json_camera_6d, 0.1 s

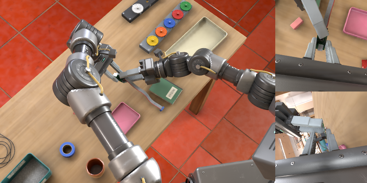R -48 -52 1387, -95 21 22, 29 41 87, 26. L -75 -59 1396, 54 52 66, -51 83 -23, 24. Camera 1314, 2 -41 -91
{"right": {"position": [-0.048, -0.052, 1.387], "rotation": [-0.089, -0.888, 0.450, 0.286, 0.410, 0.866], "gripper": 0.026}, "left": {"position": [-0.075, -0.059, 1.396], "rotation": [0.669, 0.216, -0.711, -0.511, 0.829, -0.229], "gripper": 0.024}}

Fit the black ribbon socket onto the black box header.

{"right": {"position": [-0.048, -0.051, 1.391], "rotation": [-0.087, -0.889, 0.450, 0.287, 0.410, 0.866], "gripper": 0.025}, "left": {"position": [-0.076, -0.056, 1.401], "rotation": [0.668, 0.217, -0.712, -0.513, 0.827, -0.229], "gripper": 0.000}}
